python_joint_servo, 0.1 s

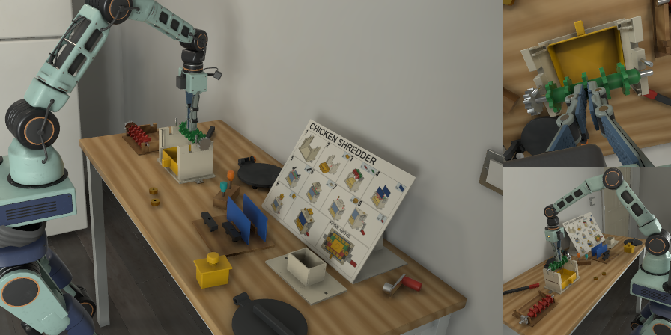R joints -7 32 15 87 -9 61 -156, 547 164 163, 0 0 -100, 0 100 0, 5. Torso joints 379. Base. Camera -181 -1383 827, 48 77 -43, 86 -50 7
arm.servo_j([-0.118, 0.564, 0.268, 1.524, -0.159, 1.069, -2.720])
arm.gripper.move(0.005)
torso.move(0.379)
base.move(0.000, 0.000, 0.000)

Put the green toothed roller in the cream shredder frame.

arm.servo_j([-0.119, 0.568, 0.267, 1.531, -0.162, 1.057, -2.716])
arm.gripper.move(0.000)
